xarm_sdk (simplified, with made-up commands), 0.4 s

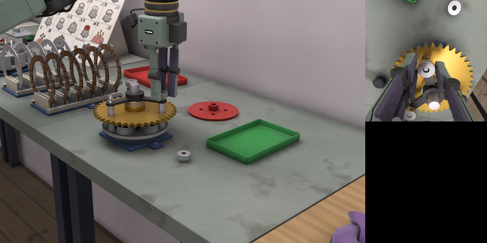R 536 -341 112, 0 0 -100, -100 -9 0, 26. Base. Camera -193 -908 417, 76 53 -38, 58 -81 1
arm.set_servo_cartesian([536.3, -340.9, 111.8, 179.9, 0.2, -85.0])
arm.set_gripper_position(187)
base.move(0.0, 0.0, 0.0)

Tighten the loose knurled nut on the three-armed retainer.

arm.set_servo_cartesian([536.7, -341.9, 111.9, 180.2, 0.2, -87.7])
arm.set_gripper_position(277)
